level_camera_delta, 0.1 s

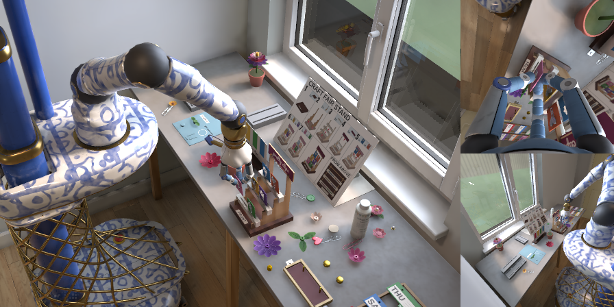R 28 1186 1153, 7 100 4, 89 -8 45, 4, tips 0 -13 147, 7 5 145, -6 5 146. Base. Camera 1320, 0 69 73, 100 0 0

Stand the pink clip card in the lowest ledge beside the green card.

R513517489499500500496t500506497i497497498m503497498 B500500500
